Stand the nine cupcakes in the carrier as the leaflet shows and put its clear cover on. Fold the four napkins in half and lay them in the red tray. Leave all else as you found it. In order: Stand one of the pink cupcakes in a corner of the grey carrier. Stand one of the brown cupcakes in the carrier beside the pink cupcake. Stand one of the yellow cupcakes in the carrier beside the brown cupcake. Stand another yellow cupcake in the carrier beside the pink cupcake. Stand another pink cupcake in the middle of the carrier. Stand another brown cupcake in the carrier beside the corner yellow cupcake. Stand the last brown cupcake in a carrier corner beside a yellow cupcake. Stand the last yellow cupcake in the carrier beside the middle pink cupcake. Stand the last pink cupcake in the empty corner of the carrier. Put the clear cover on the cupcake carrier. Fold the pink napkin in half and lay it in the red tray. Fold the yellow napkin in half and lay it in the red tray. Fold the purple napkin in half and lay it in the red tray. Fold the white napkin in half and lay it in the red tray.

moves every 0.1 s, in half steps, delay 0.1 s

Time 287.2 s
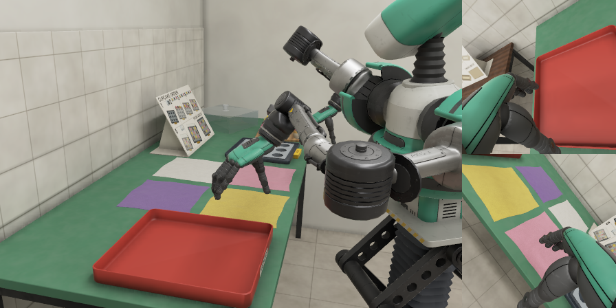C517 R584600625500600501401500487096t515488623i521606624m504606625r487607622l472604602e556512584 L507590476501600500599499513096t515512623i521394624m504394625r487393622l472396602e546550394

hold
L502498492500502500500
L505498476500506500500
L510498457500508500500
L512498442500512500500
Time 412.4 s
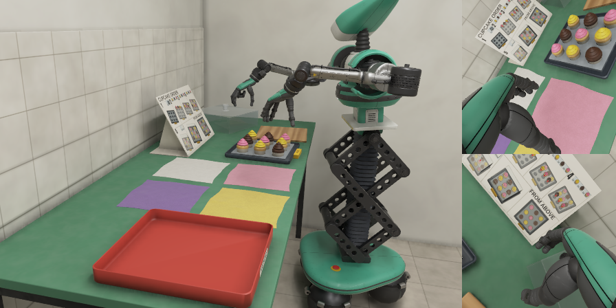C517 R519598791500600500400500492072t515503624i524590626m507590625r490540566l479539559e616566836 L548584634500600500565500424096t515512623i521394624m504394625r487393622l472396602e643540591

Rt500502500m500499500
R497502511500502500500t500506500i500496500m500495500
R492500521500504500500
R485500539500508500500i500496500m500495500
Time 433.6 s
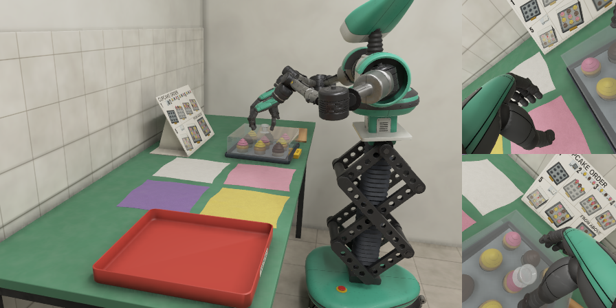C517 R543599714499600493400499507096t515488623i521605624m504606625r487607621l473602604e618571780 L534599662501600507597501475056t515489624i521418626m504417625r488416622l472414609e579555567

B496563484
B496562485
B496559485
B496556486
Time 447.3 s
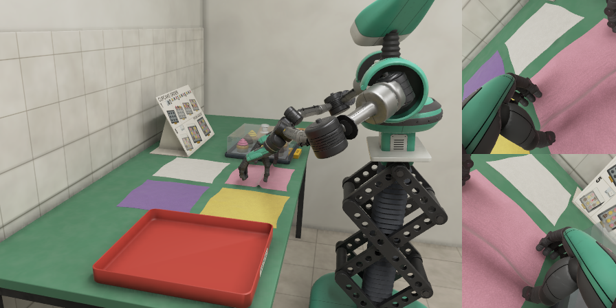C517 R540635665500600498401500515070t515504624i521590626m504590626r487589622l473591608e625584724 L525635617500600502593501462068t515494625i521411626m504411626r487413622l473410609e566570524

Rt500486499i500512499m500514500r500512500l499511495 Lt500515498i500489499m500485499r500487499l500489495
Ri500507499r500508500 Li500493499r500491499l499491496
Li500495499r500495500
hold
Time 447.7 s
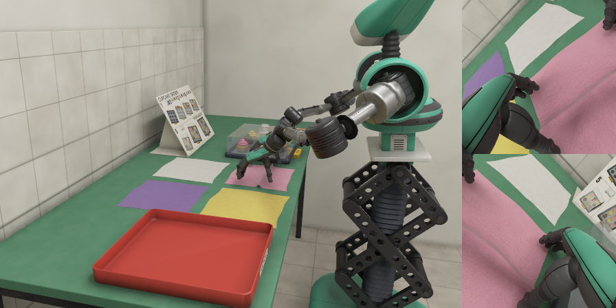C517 R540635665500600498401500515096t515488623i521605624m504606626r487607622l472604602e625584724 L525635617500600502593501462096t515512623i521396625m504394625r487395621l472396602e566570524

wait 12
R500504500 L500504500
R500508500 L500508500
R500512500 L500510500
R500510500 L500510500
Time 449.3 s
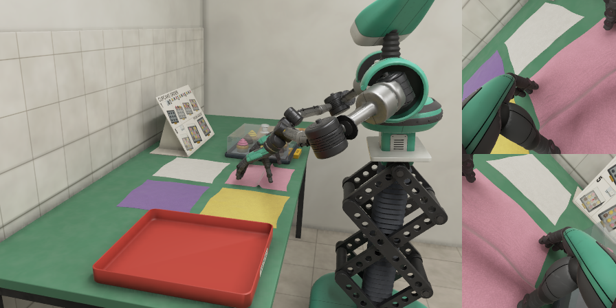C517 R540636665500600498401500515096t515488623i521604625m504606626r487607622l472604602e625584724 L525637617500600502593501462096t515512623i521394624m504394625r487393622l472396602e566570524

R500510500 L500510500
R500510500 L500512500
R500512500 L500510500
R500510500 L500510500
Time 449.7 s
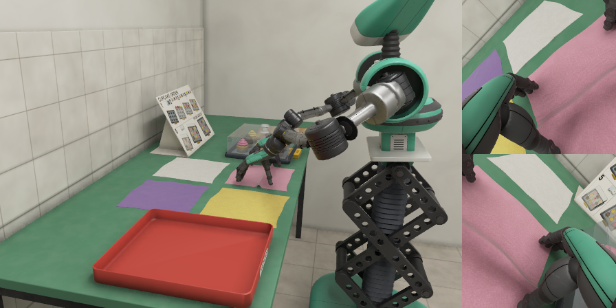C517 R539638665500600498401500514096t515488623i521604625m504606626r487607622l472604602e625585723 L525638617500600502593501462096t515512623i521394624m504394625r487393622l472396602e566571524

R500506500
hold
L503500501
hold
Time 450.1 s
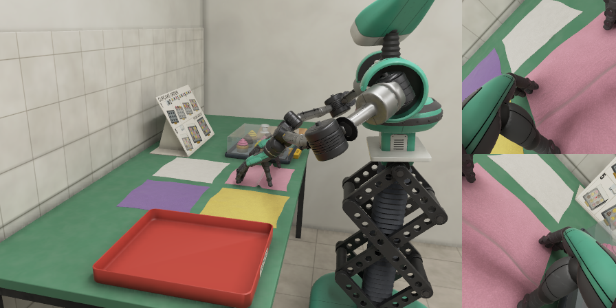C517 R539639665499600498401500515096t515488623i521604625m504606626r487607622l472604602e625585723 L525640617500600502593501462096t515512623i521394624m504394625r487393622l472396602e566571525

R500502500500500500500
hold
hold
Rm501500499
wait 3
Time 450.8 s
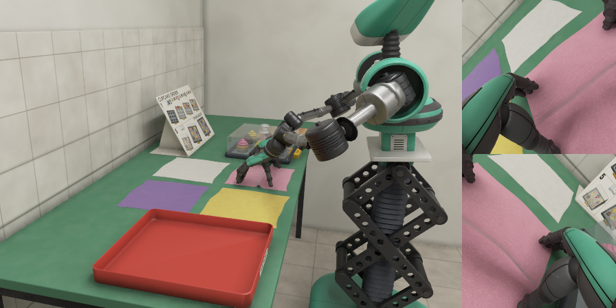C517 R539639665499600498401499515096t515488623i521604625m504606624r487607622l472604602e626585723 L526640617500600502593501462096t515512623i521394624m504394625r487393622l472396602e566571525

R502498496 L498498501
R505496493m500500501 L497496502
R506498490 L498498504
R504500491 L499500503
R504504491 L499504503
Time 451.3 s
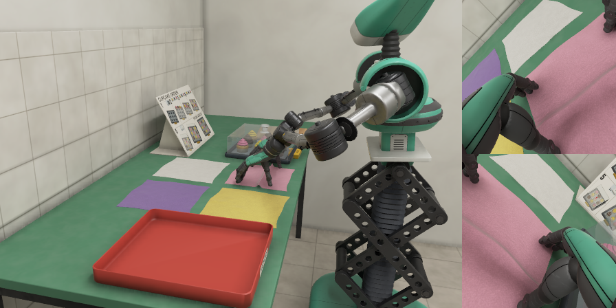C517 R540639664499600498401500515096t515488623i521604625m504607625r487607622l472604602e625586723 L525640618500600502593501462096t515512623i521394624m504394625r487393622l472396602e566572525

R502504492 L499506503
R501504495
R501504497
Rm501498500 L500502500499500498500
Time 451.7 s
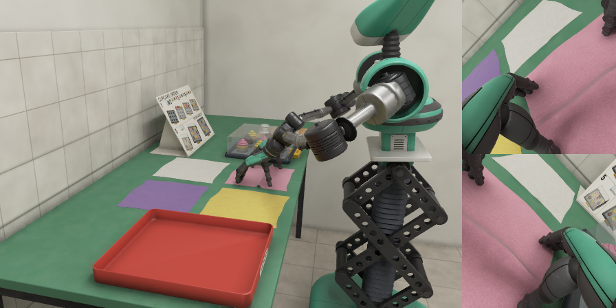C517 R540639663499600499401499515096t515488623i521604625m503608625r487607622l472604602e625586722 L525640618500600502593501462096t515512623i521394624m503394625r487393622l472396602e566572526

Lm501499500
hold
Rm502497501 Lm502499501
hold
Rt500504501i500499500m502496501r500499500 Lt500497501m502501501
Rt500505502i500498501m501498501r500494500l501496502 Lt500495502i500503501m501500500r500506500l500504502
Rt500512503i500497501m500497501r500493500 Lt500487503i500504501m500502500
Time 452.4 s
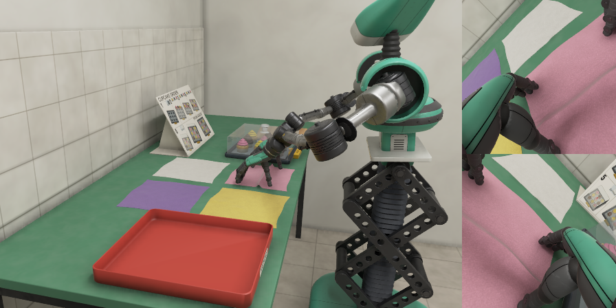C517 R540639663499600499401499515096t515488623i521602625m504607625r487606622l472604602e625586722 L525640618500600502593501462096t515511623i521394624m504394626r487393622l472396602e566572526

Rt500518504i500496501m500495501 Lt500480503i500508502m500504500
Rt501522504i500493502m501493501 Lt501475503i500509503m500507501
Rl500499501 Lt501480502r500501500
Lt501485501l501501501
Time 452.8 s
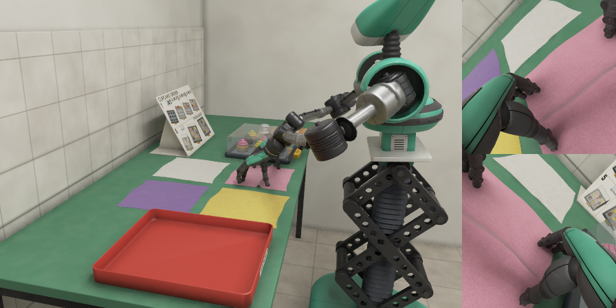C517 R541639662499600498401500515087t515499626i521597627m504604625r487600622l472600604e625586722 L526640618501600502593500462083t514499626i521403627m504398626r487399622l472399604e566572526

Rt501511501 Lt501491500i499500500m500501500r500501500
Ri500499500 Lt501497500i500499500r500502500l501502501
Rt501522500i499493501m500495500 Lt501484499i500505501m500505500r500503500l500502501
Rt502536498i499485502m500490501r500499500 Lt502470496i500513502m500508500
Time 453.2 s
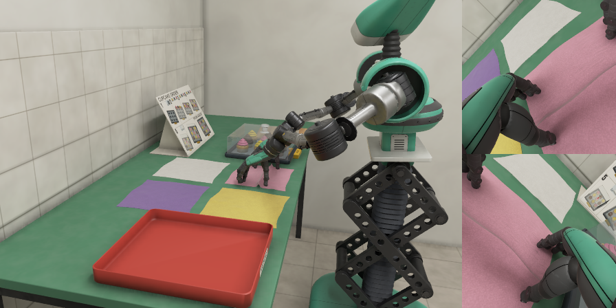C517 R541639662500600498401500514082t515502626i521594627m504603626r487600622l472599605e625586722 L526640618501600502593500462076t514494626i521404627m504400626r487401622l473401605e565572526

Rt502537496i499487501 Lt502466495i500515502m500509500
Rt502533495i500489500m500493500r500497500l500498501 Lt503469493i500516500m500509500r500503500l500503501
Rt502525492i500489498m500490499r500496500l500497502 Lt502480491i500522495m500517498r500509500l500508503
Rt501512493i500485494m500483498r500491500l500492503 Lt500496497i500517495r500514500l500512503
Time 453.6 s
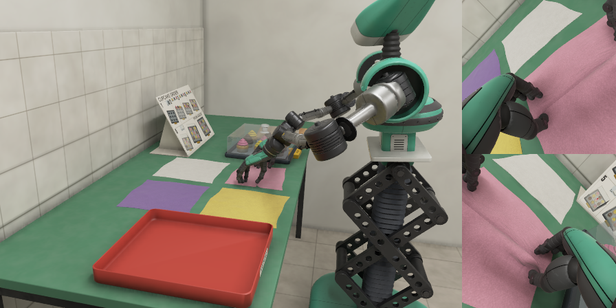C517 R540639662499600498401499514030t516540622i520579629m504591626r487597622l472598606e625586722 L524640619500600502593501462026t517457620i521419628m504413626r488406622l472405607e565572526

Rt501510495i500478492m500475497r500487500l500488503 Lt499509502i500509496m500509499r500517500l500515502
Rt499499501i500483495m500482499r500483500l500486502 Lt499508504i500506498m500509499r500517500l500517501
Rt499492504i500494499m500491500r500482500l500486500 Lt499508503i500502500m500506500r500515500l500515500
R503504501t499488505i500502501m500499501r500482500l500484499 Lt499506503i500500501r500510500
